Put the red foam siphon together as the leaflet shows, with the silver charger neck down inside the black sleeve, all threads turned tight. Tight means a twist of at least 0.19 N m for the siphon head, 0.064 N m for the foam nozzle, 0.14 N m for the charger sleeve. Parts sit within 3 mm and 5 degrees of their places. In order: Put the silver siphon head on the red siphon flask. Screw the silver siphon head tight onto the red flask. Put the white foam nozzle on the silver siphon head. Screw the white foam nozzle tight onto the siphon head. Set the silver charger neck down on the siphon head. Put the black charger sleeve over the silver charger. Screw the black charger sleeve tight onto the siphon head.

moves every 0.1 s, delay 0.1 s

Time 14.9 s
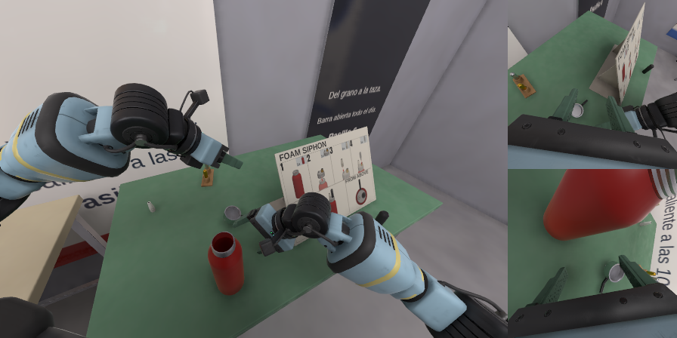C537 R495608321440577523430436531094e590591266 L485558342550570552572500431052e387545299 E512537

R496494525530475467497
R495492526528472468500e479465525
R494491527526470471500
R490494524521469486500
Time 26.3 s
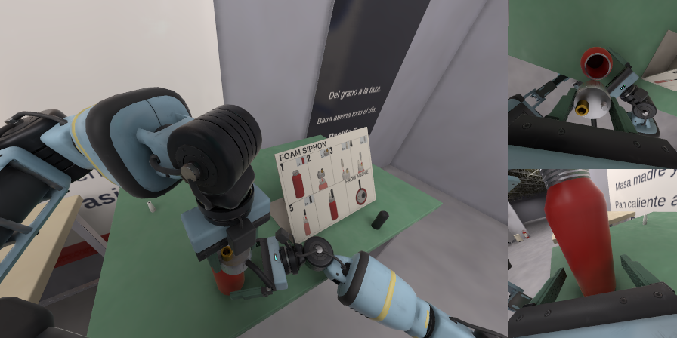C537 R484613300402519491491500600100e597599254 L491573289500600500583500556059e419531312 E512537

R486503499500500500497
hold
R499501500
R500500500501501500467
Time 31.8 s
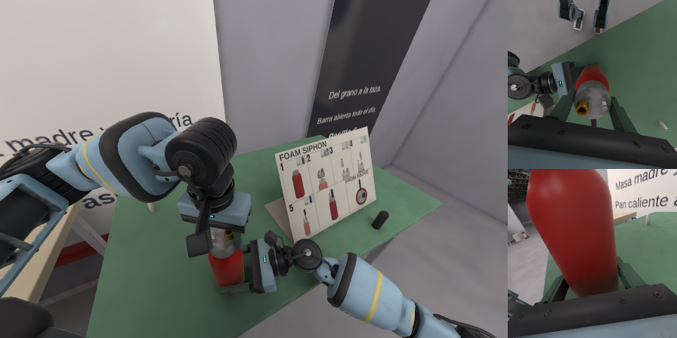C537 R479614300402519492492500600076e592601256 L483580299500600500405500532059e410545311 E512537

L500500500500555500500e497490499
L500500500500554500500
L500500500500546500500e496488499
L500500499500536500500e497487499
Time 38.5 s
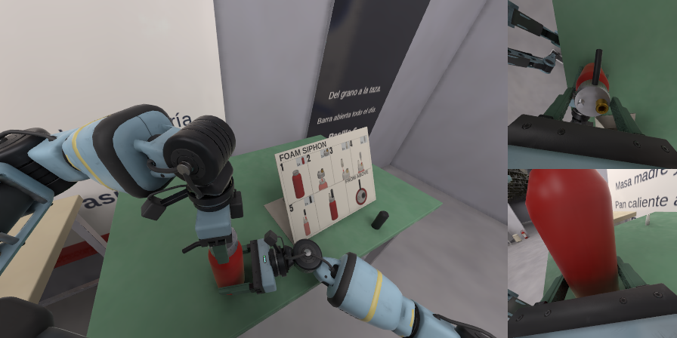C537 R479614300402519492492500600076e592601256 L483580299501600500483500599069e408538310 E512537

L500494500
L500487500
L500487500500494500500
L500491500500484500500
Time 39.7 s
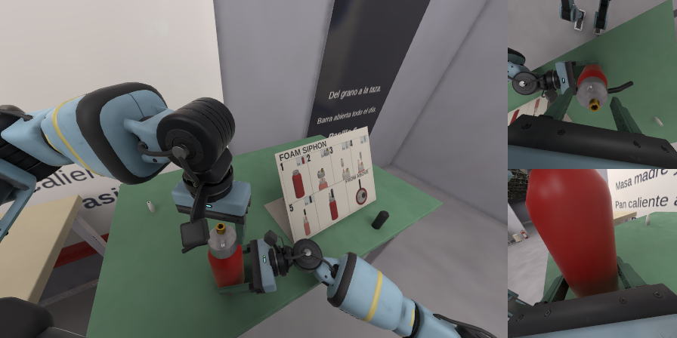C537 R479614300402519492491500600076e592601256 L483574299501600500401501511069e407528308 E512537

L500500500500444500500e498489497
L500500500499444500500
L500500500499444500500
L500500500500444500500e498490497
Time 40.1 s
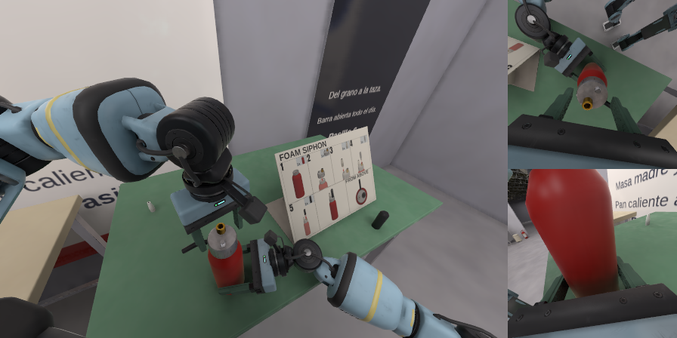C537 R479614300402519492491500600076e592601256 L483574299500600499434500425069e407524307 E512537

L500499500500444500500
L500500500500445500500
L500502500500458500500e499491497
L500505500500475500500
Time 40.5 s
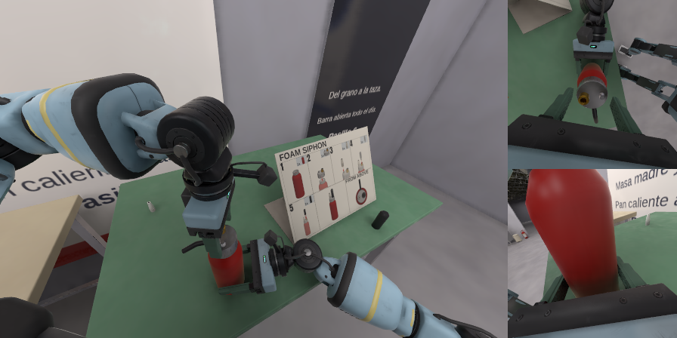C537 R479614300402519492491500600076e592601256 L483574299500600500501500400069e407521306 E512537

L500508500500488500500
L500512500
L500510500
L500507500500501500484
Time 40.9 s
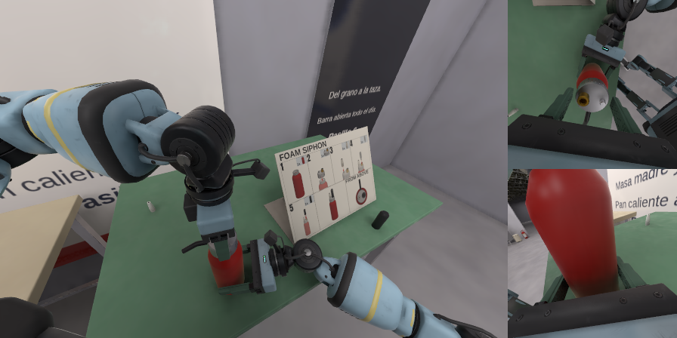C537 R479613300402519492491500600076e592601256 L483577299500600500525500403069e407520306 E512537

hold
hold
hold
hold
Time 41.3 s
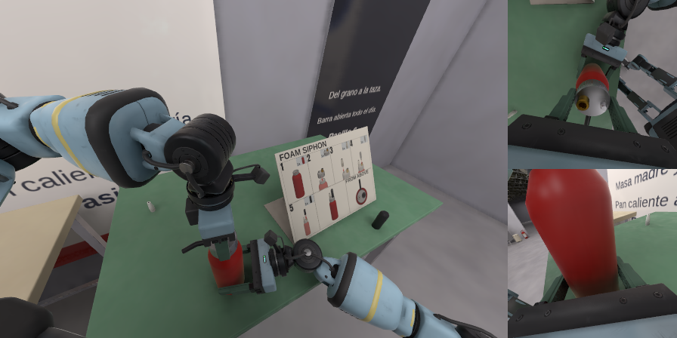C537 R479613300402519492491500600076e592601256 L483579299500600500525500403059e407521306 E512537

L500500500501510500493
L500500500501522500500
L500500500500535500500
L500500500500546499500e499506501
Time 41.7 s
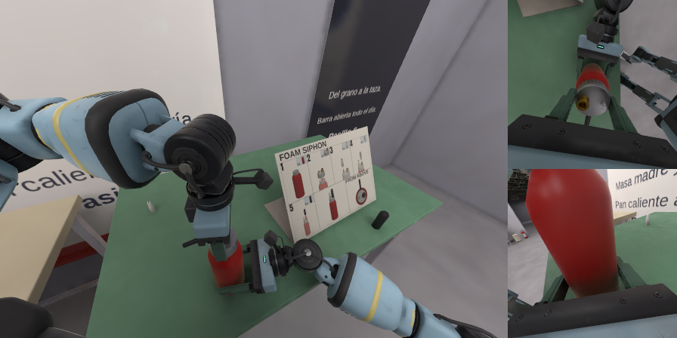C537 R479613300402519492492500600076e592601256 L483579299500600500494500400059e407523307 E512537

L500500500500552499500
L500500500501553500500
L500500500501553500500e501508502
L500500500501553500500
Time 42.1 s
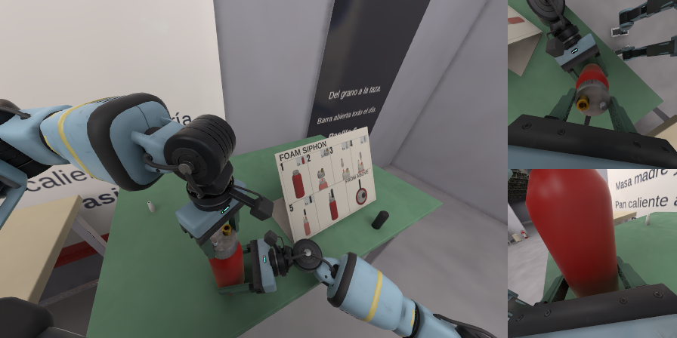C537 R479614300402519492492500600076e592601256 L483579299500600500432500427059e407526308 E512537

L500500500500552499500e500506501
L500500500500552499500
L500500500500553499500
L501500500501553499500e500506501
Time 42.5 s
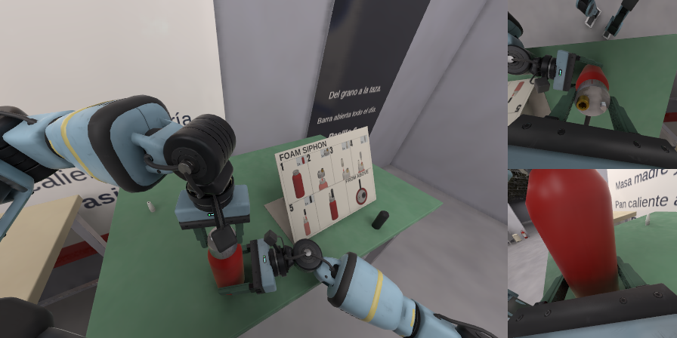C537 R479613300402519492492500600076e593601256 L483579299500600500400500497059e407529308 E512537

L501500500501553500500
L501500500500553499500
L500500500500553499500e499506500
L500500499500552500500
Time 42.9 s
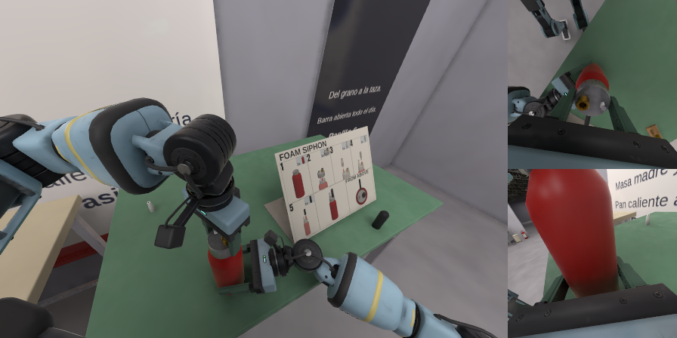C537 R479614300402519492492500600076e592601256 L483580299500600500435500576059e408533309 E512537

L500500499500544500500
L500500500500534500500
L500500500500521500500
hold
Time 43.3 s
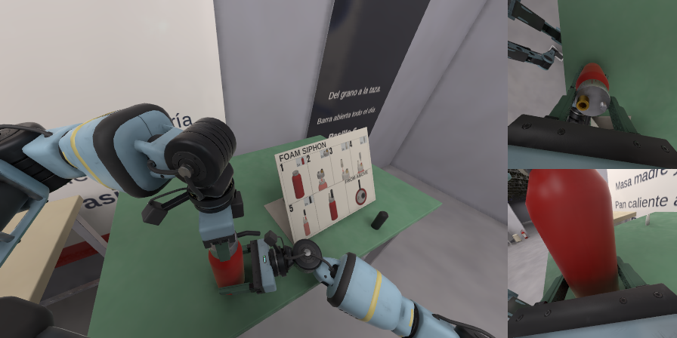C537 R479614300402519492492500600076e592601256 L483580300500600500479500598059e408535309 E512537

hold
L500500500500500500510
L500500500500500500509
hold
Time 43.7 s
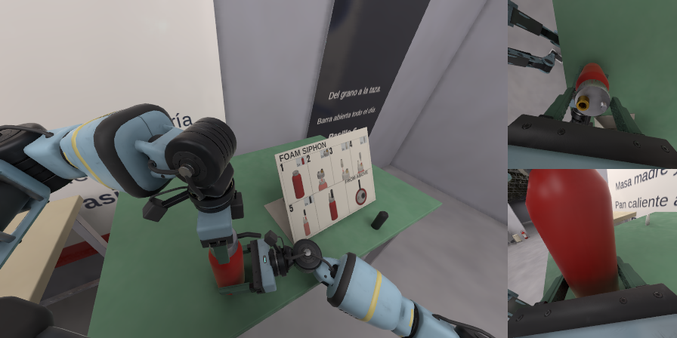C537 R479614300402519492492500600076e592601256 L483580300500600500483500598069e408536310 E512537

L500494499
L500488499
L500487500500493500500
L500490500499484500500e499491499
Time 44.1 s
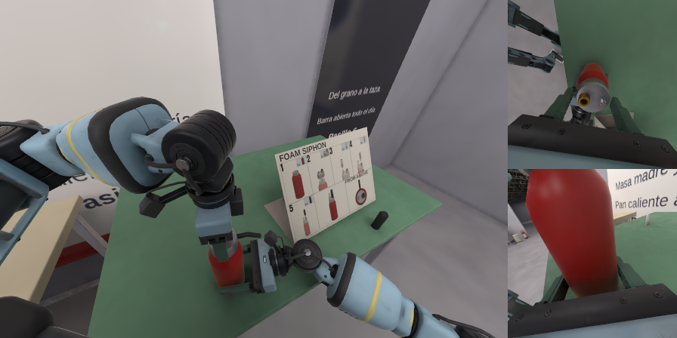C537 R479614300402518492492500600076e592601256 L483577299500600500481500598068e408534310 E512537

L500495500499468500500e498488498
L499498500500452500500
L499499500500444500500
L500500500500442500500
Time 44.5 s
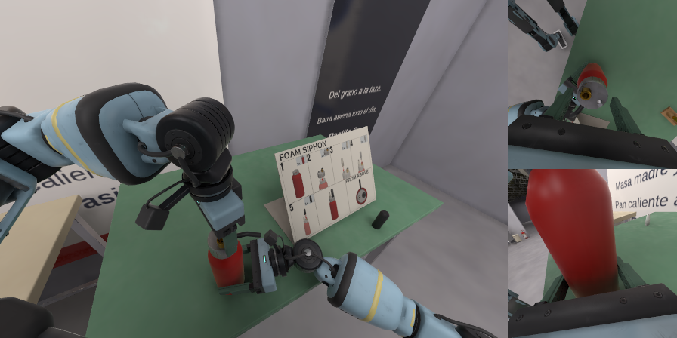C537 R479613300402518492492500600076e592601256 L483574299500600500432500573068e408529308 E512537

L500500500500441500500e499491498
L500500500500441500500
L500500500500442499500e497488496
L500501500499442499500
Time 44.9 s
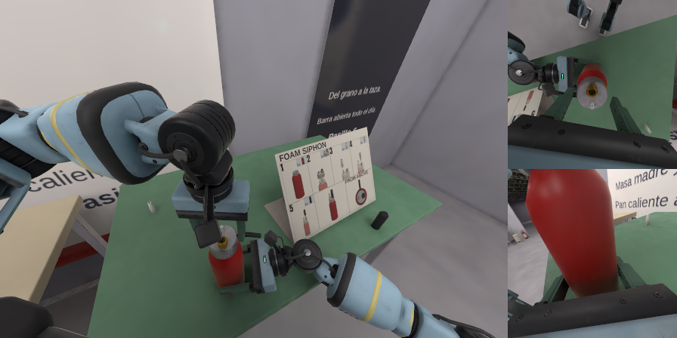C537 R479614300402518492491500600076e592601256 L483575299500600500401500484068e407525307 E512537

L500499500499442500500
L500499501500442500500e500489497
L500500500500442500500
L500500500500442500500e499487496
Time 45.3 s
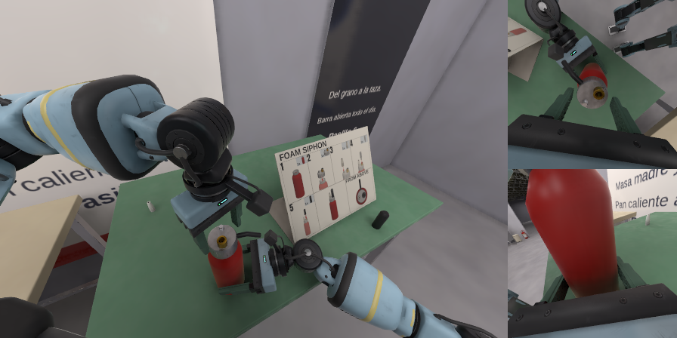C537 R479614300402518492491500600076e592601256 L483574299500600500440500420068e407521306 E512537

L500501500499442500500
L500500500500443500500
L500502500500456500500
L500504500500474500500
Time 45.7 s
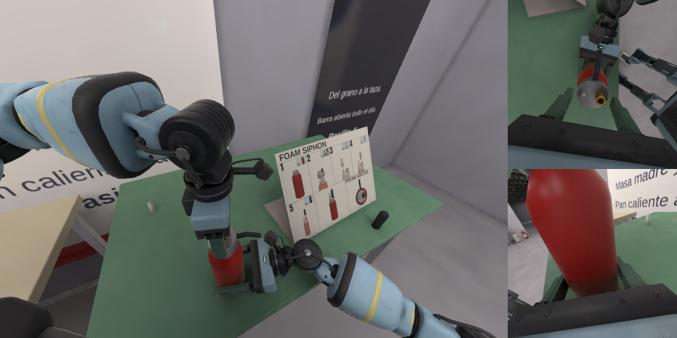C537 R479614300402518492492500600076e592601256 L483575299500600500520500402068e407517305 E512537

L500508500500488500500e500500500
L500511499e500502501
L500510499e500502501
L500507500500501500485
